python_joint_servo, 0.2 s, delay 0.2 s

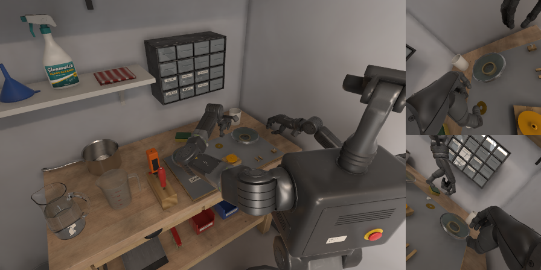R joints 36 26 -30 98 42 -47 0, 590 -88 151, 43 30 -85, 70 48 53, 21, tips 16 30 123, 21 65 124, 4 68 125, -12 70 122, -27 72 109. L joints 66 29 -56 68 67 -62 -6, 634 151 124, 2 -4 -100, -81 59 -4, 28, tips 16 -17 107, 16 -77 108, 6 -43 74, -10 -40 66, -22 -39 59. Torso joints 365. Base. Camera -356 409 836, 81 -11 -58, -14 -99 -1
right.servo_j([0.636, 0.449, -0.526, 1.716, 0.732, -0.821, -0.002])
right.gripper.move(0.021)
right.move_thumb(0.016, 0.030, 0.123)
right.move_index(0.021, 0.065, 0.124)
right.move_middle(0.004, 0.068, 0.125)
right.move_ring(-0.012, 0.070, 0.122)
right.move_little(-0.027, 0.072, 0.109)
left.servo_j([1.156, 0.505, -0.973, 1.193, 1.170, -1.084, -0.110])
left.gripper.move(0.028)
left.move_thumb(0.016, -0.017, 0.107)
left.move_index(0.016, -0.077, 0.108)
left.move_middle(0.006, -0.043, 0.074)
left.move_ring(-0.010, -0.040, 0.066)
left.move_little(-0.022, -0.039, 0.059)
torso.move(0.365)
base.move(0.000, 0.000, 0.000)

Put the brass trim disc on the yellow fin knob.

right.servo_j([0.669, 0.345, -0.610, 1.479, 0.766, -0.672, -0.131])
right.gripper.move(0.030)
right.move_thumb(0.015, 0.024, 0.125)
right.move_index(0.021, 0.069, 0.125)
right.move_middle(0.004, 0.069, 0.126)
right.move_ring(-0.012, 0.069, 0.122)
left.servo_j([1.127, 0.410, -0.972, 0.902, 1.177, -0.980, -0.290])
left.move_index(0.017, -0.077, 0.108)
left.move_ring(-0.010, -0.041, 0.066)
left.move_little(-0.021, -0.039, 0.059)
